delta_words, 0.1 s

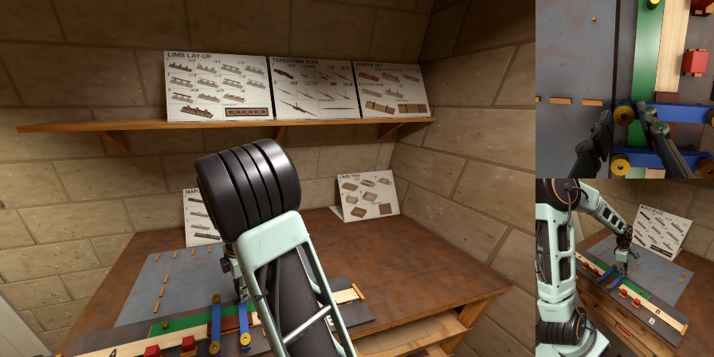R -95 604 422, 1 100 0, 53 -1 -85, 36. Base. Camera 691, 0 39 92, 100 0 0

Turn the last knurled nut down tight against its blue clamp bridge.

R right 0 cw 4 close 20 B500500500
